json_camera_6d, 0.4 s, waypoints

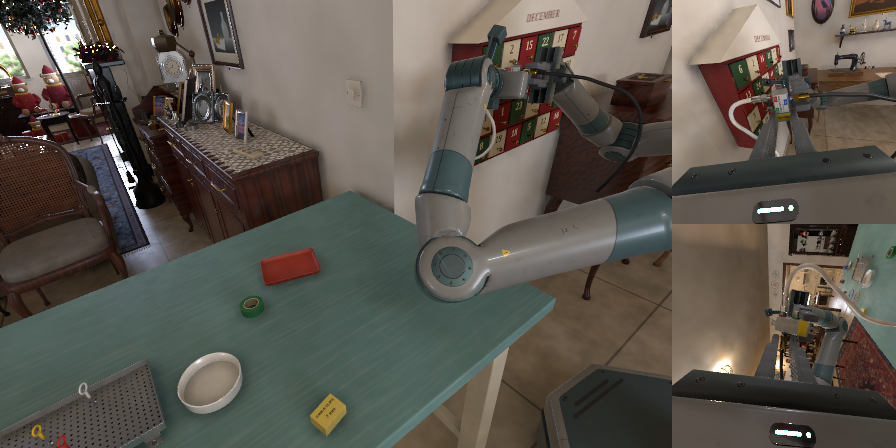R 433 -334 785, -65 26 -72, -1 94 35, 20. L 404 -307 814, 65 -21 73, 76 24 -61, 24. Camera 580, -9 -85 -51
{"right": {"position": [0.433, -0.334, 0.785], "rotation": [-0.763, -0.237, 0.602, -0.013, 0.936, 0.352], "gripper": 0.020}, "left": {"position": [0.404, -0.307, 0.814], "rotation": [0.047, -0.949, -0.313, 0.760, 0.237, -0.605], "gripper": 0.024}}

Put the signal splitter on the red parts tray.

{"right": {"position": [0.433, -0.336, 0.783], "rotation": [-0.758, -0.239, 0.607, 0.216, 0.786, 0.579], "gripper": 0.020}, "left": {"position": [0.400, -0.306, 0.809], "rotation": [0.150, -0.970, -0.193, 0.760, 0.238, -0.604], "gripper": 0.001}}
